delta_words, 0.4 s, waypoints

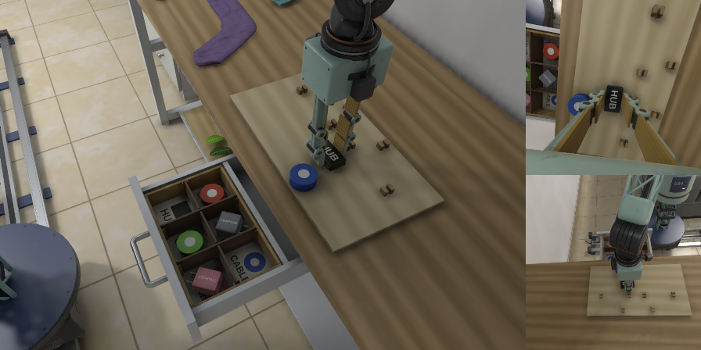R 137 600 555, 1 100 0, 87 -1 49, 42. Base. Camera 755, 0 78 63, 100 0 0

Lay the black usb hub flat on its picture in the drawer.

R left 2 up 13 tipaway 0 close 6 B500500500
